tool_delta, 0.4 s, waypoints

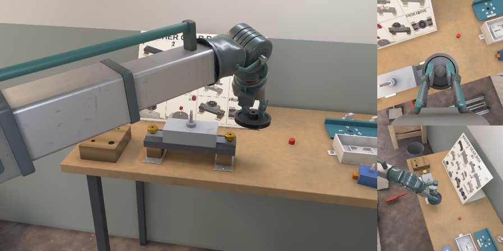R 168 342 731, 24 81 54, 91 0 -41, 26. Camera 507, 1 47 88, 100 -2 0

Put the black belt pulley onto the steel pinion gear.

R495387468497500504474
